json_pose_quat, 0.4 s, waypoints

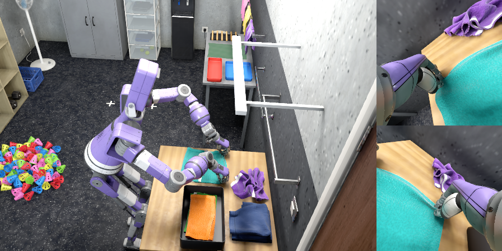R 601 -76 798, 3 0 -100, 100 -8 2, 2, tips 15 35 125, 21 52 126, 4 53 126, -12 55 122. L 619 144 796, 2 0 -100, -100 9 -2, 0, tips 17 -44 121, 22 -58 125, 4 -57 124, -12 -55 122. Base. Camera 391 -1412 2391, 0 75 -66, 100 2 2
{"right": {"position": [0.601, -0.076, 0.798], "rotation": [0.009, 0.736, 0.677, 0.009], "gripper": 0.002, "thumb": [0.015, 0.035, 0.125], "index": [0.021, 0.052, 0.126], "middle": [0.004, 0.053, 0.126], "ring": [-0.012, 0.055, 0.122]}, "left": {"position": [0.619, 0.144, 0.796], "rotation": [0.006, -0.675, 0.737, -0.007], "gripper": 0.000, "thumb": [0.017, -0.044, 0.121], "index": [0.022, -0.058, 0.125], "middle": [0.004, -0.057, 0.124], "ring": [-0.012, -0.055, 0.122]}, "base": [0.000, 0.000, 0.000]}

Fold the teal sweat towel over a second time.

{"right": {"position": [0.600, -0.077, 0.794], "rotation": [0.008, 0.736, 0.677, 0.007], "gripper": 0.000, "thumb": [0.017, 0.060, 0.117], "index": [0.019, 0.037, 0.120], "middle": [0.005, 0.045, 0.122], "ring": [-0.012, 0.047, 0.122]}, "left": {"position": [0.617, 0.144, 0.794], "rotation": [0.005, -0.676, 0.737, -0.006], "thumb": [0.020, -0.069, 0.108], "index": [0.019, -0.039, 0.117], "middle": [0.005, -0.049, 0.121], "ring": [-0.012, -0.054, 0.122]}}
